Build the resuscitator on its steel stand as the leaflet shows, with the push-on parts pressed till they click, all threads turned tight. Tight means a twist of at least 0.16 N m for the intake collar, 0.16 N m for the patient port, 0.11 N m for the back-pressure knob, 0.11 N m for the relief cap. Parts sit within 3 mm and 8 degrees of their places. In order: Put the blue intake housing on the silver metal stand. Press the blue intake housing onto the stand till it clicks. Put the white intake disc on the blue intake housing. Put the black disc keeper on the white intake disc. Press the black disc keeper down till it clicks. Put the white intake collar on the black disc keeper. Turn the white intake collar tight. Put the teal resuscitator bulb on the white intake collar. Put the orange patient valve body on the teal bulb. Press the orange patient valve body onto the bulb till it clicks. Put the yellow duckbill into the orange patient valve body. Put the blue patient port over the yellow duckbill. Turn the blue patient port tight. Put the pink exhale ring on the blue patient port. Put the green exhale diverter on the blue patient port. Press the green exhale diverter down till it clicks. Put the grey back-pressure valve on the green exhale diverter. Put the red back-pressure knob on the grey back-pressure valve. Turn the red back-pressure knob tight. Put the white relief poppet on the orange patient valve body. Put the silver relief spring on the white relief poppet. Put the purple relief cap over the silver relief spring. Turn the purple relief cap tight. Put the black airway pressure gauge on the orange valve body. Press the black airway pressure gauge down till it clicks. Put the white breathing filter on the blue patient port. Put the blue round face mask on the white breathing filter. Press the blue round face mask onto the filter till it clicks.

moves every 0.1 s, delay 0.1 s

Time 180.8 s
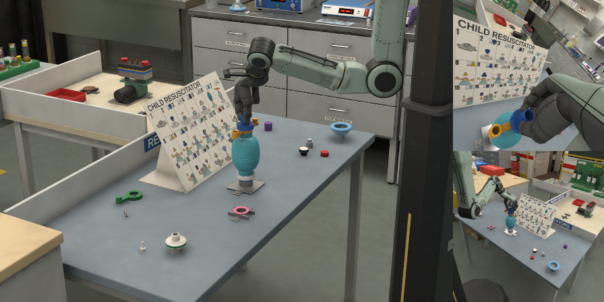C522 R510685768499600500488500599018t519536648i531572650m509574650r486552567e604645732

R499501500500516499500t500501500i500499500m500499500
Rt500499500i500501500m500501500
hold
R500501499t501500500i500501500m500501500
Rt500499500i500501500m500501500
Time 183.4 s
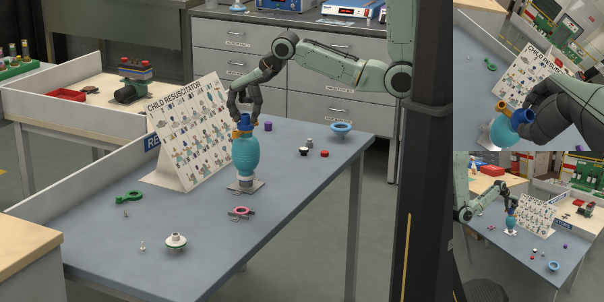C522 R510685768500600500411500545031t520531649i531581650m508581650r487548579e617644727

R500500500500473500500
R500500500499472500500
R500500501499471500500
R500500501500469500500
R500500501500466500500
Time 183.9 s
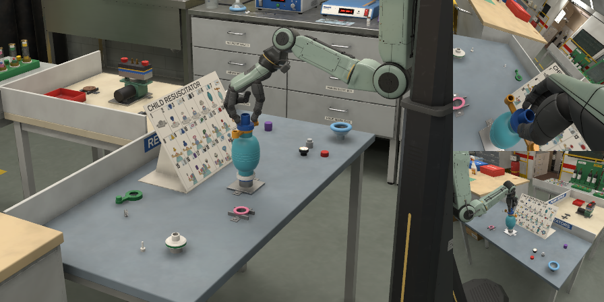C522 R510685768500600500400500494031t520531649i531581650m508581650r487548579e610644729

R500500501500463499500
R500500501500459499500
R500500501500455499500t500506499i500497499m500498499r500500499
R500500501500462499500t500502500i500498500m500498500r500500501
R499500501499481499500t500507498i500497499m500497499r500500499
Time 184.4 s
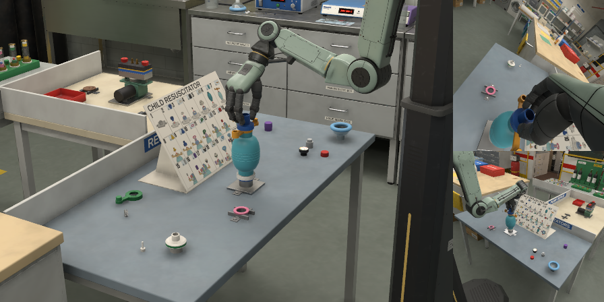C522 R510685769499600501431500428030t520532648i530581650m508581649r487548579e594644741

Rt500499501i500501501m500501501r500500501
R501499499500500499500t500502500i500499500m500499500
Rt501509498i499495499m500496499r500500498
R500500500t502520494i499489497m499490497r500500496
Rt502521493i499490497m499490496
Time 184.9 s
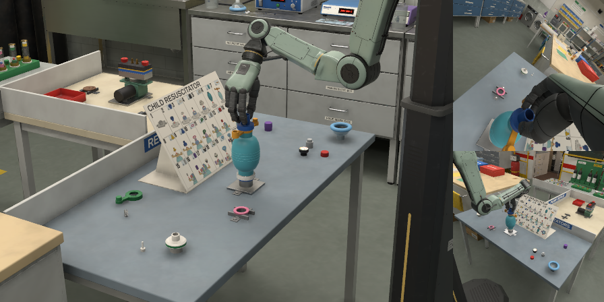C522 R510685769500600500444500417023t520536648i530578650m508578649r487548580e589643745

Ri499490497r500500496
R500500499500509500500t502519494m500492497r500500497
R500500499500528500500r500500497
R501500499500541500500r500501497
R501500499500543500500r500501497
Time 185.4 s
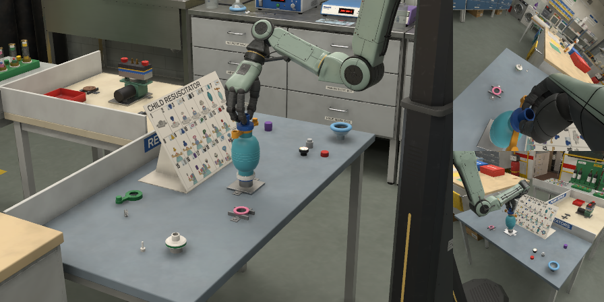C522 R510685769500600500429500429018t519538648i531576649m508576648r487548573e594644741

R500500499501541500500
R500500499501537501500r500501497
R500500500501532501500
R500500500501530500500
R500500499500530500500r500501498
